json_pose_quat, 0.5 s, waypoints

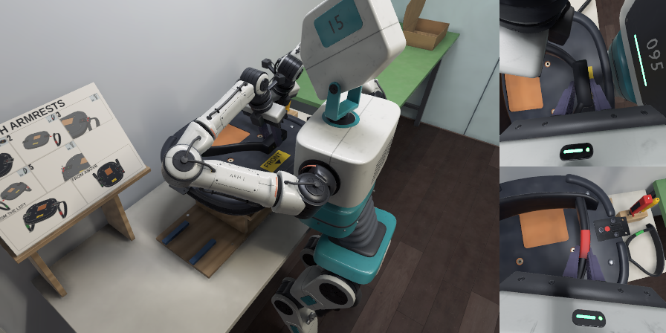R 359 -93 374, 41 -19 -89, -41 -91 1, 16. L 269 25 385, -3 -34 -94, -100 8 0, 36. Base. Camera -170 805 1057, 42 -62 -66, -84 -54 -3
{"right": {"position": [0.359, -0.093, 0.374], "rotation": [0.052, 0.951, -0.205, 0.225], "gripper": 0.016}, "left": {"position": [0.269, 0.025, 0.385], "rotation": [0.130, 0.667, -0.724, 0.117], "gripper": 0.036}, "base": [0.000, 0.000, 0.000]}

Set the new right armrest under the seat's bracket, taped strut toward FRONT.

{"right": {"position": [0.359, -0.093, 0.375], "rotation": [0.050, 0.951, -0.201, 0.229], "gripper": 0.000}, "left": {"position": [0.270, 0.026, 0.386], "rotation": [0.125, 0.667, -0.724, 0.120], "gripper": 0.064}}
